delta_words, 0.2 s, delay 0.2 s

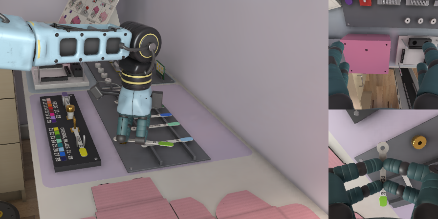R -32 399 661, 1 100 -1, 9 1 100, 0, tips 19 -8 109, 19 8 109, -19 7 109, -19 -8 109. L -259 192 1291, 0 100 0, 38 0 -92, 112, tips 19 66 131, 19 -66 131, -19 -66 131, -19 66 131. Base. Camera 1216, 3 43 90, 100 -8 0

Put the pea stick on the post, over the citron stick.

R left 106 up 4 away 44 tipaway 1 cw 51t500503498i500497497m500496497r500504497 L right 0 tipaway 0 B500500500
